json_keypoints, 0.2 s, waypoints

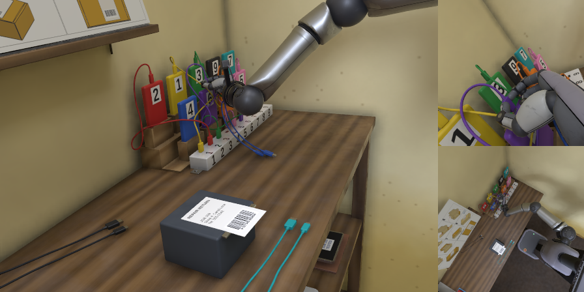R 696 -219 172, 100 -4 -3, -4 -100 3, 2, tips 16 29 91, 15 49 92, 6 38 53, -8 36 47. Base. Camera 159 702 419, 45 -81 -38, -89 -45 -8
{"arm": {"points": [576.3, -214.1, 175.7, 696.6, -208.4, 172.0, 695.7, -230.2, 172.7], "thumb": [16.4, 29.1, 91.0], "index": [15.4, 48.8, 92.3], "middle": [5.5, 38.3, 52.5], "ring": [-8.1, 35.7, 47.0]}, "base": [0.0, 0.0, 0.000]}

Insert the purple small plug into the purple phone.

{"arm": {"points": [575.6, -213.5, 170.7, 695.8, -208.5, 166.3, 695.0, -228.5, 166.9], "thumb": [18.3, 51.9, 74.9], "index": [20.7, 26.8, 75.2], "middle": [5.5, 38.3, 52.4], "ring": [-8.1, 36.0, 47.7]}, "base": [0.0, 0.1, 0.000]}
